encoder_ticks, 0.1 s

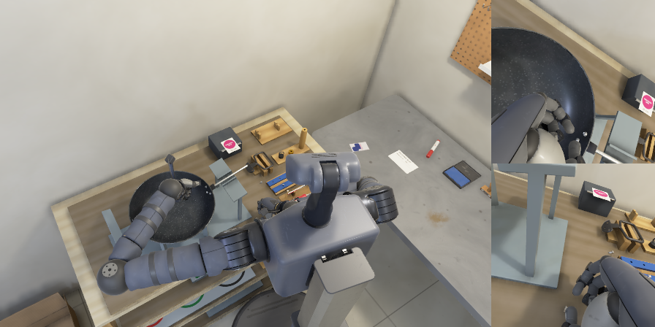R joints 39 29 -90 123 -1 -81 103, 365 18 42, 2 32 -95, 100 -4 1, 7, tips 17 31 106, 18 63 108, 7 43 74, -10 40 66, -21 39 60. L joints 32 84 -36 132 74 -55 125, 455 249 257, 23 -81 -54, -53 -57 63, 4, tips 18 -33 106, 18 -61 107, 7 -43 74, -10 -40 66, -21 -39 60. Torso joints 731. Base. Camera -417 386 1478, 58 -22 -78, -33 -94 2
2488,2376,1027,3449,2042,1130,3222,7,17,31,106,18,63,108,7,43,74,-10,40,66,-21,39,60,2413,3007,1633,3545,2887,1419,3465,4,18,-33,106,18,-61,107,7,-43,74,-10,-40,66,-21,-39,60,731,0,0,2048

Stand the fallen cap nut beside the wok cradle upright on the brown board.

2472,2367,1024,3419,2023,1137,3231,8,17,31,106,18,63,108,7,43,74,-10,40,66,-21,39,60,2413,3007,1633,3545,2887,1420,3464,4,18,-33,106,18,-61,107,7,-43,73,-10,-40,65,-21,-39,60,731,0,0,2048
